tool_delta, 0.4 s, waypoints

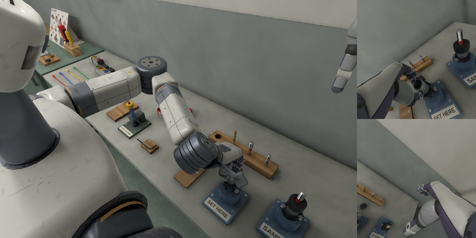R 273 189 309, 0 100 0, 71 0 71, 96, tips 15 -12 123, 21 106 124, 4 106 125, -13 107 122, -28 104 102. L 110 533 343, 10 100 1, -71 8 -70, 21, tips 15 -28 124, 24 -67 125, 6 -62 124, -10 -43 56, -22 -42 51. Camera 674, -6 66 75, 100 8 0

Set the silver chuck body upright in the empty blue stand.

R500500500 L499502524500500500485t502483495i498512496m500503499r500500500l501500500
